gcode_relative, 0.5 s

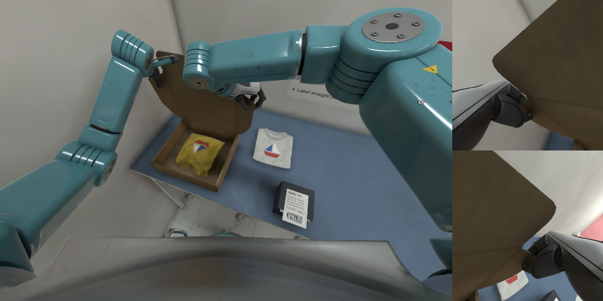R 515 -60 287, 19 -12 -97, 28 -94 17, 1, tips 14 49 122, 21 58 125, 4 72 124. L 632 256 287, 23 -3 -97, -82 -55 -17, 1, tips 13 -50 122, 21 -59 124, 3 -73 125. Base. Camera 117 1 619, 56 1 -83, 1 -100 0

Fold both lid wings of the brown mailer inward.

T1 G91 G1 X-0.7 Y1.9 Z0.3 A1.1 B-0.2 C0.4 S0.0
T1 M100 (index) 0.0 -1.0 -0.8
T2 G91 G1 X-1.3 Y-1.7 Z0.4 A-1.2 B0.2 C-0.5 S0.0
T2 M100 (thumb) 1.2 0.7 -0.1
